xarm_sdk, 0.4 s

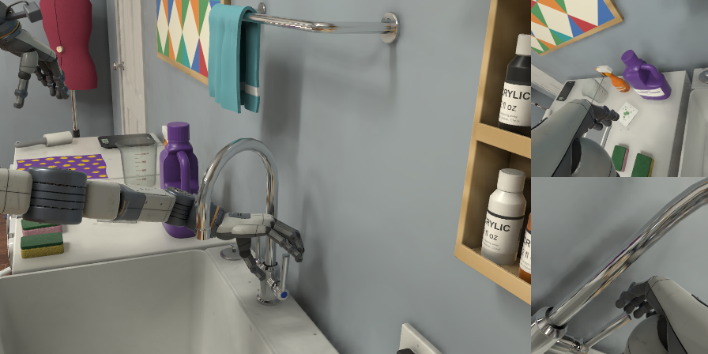R 571 -588 977, 11 -53 -84, 44 -73 52, 62, tips 15 8 125, 21 85 125, 4 86 125, -12 86 122, -27 89 109. L 522 -89 1252, 0 0 -100, -100 0 0, 96, tips 15 12 123, 21 -106 124, 4 -106 125, -13 -107 122, -28 -104 102. Camera -323 -937 1463, 87 37 -31, 40 -92 3
right.set_servo_cartesian([570.7, -587.9, 976.8, 148.4, 8.6, 25.6])
right.set_gripper_position(553)
right.move_thumb(15.1, 8.3, 124.6)
right.move_index(21.0, 85.5, 125.5)
right.move_middle(4.0, 85.9, 125.4)
right.move_ring(-12.4, 86.3, 121.7)
right.move_little(-27.3, 88.5, 109.3)
left.set_servo_cartesian([522.4, -88.6, 1252.2, -180.0, 0.0, -90.0])
left.set_gripper_position(850)
left.move_thumb(15.1, 12.0, 123.1)
left.move_index(21.1, -105.7, 124.2)
left.move_middle(4.0, -106.2, 125.3)
left.move_ring(-12.5, -106.9, 121.5)
left.move_little(-28.1, -104.4, 102.2)

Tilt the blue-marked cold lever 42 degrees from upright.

right.set_servo_cartesian([569.7, -586.9, 968.5, 148.3, 8.5, 25.6])
right.set_gripper_position(552)
right.move_thumb(14.6, 8.6, 124.8)
right.move_index(20.9, 85.2, 125.8)
right.move_ring(-12.5, 86.1, 121.7)
right.move_little(-27.2, 89.5, 109.0)
left.set_servo_cartesian([522.2, -88.6, 1252.3, -180.0, 0.0, -90.0])
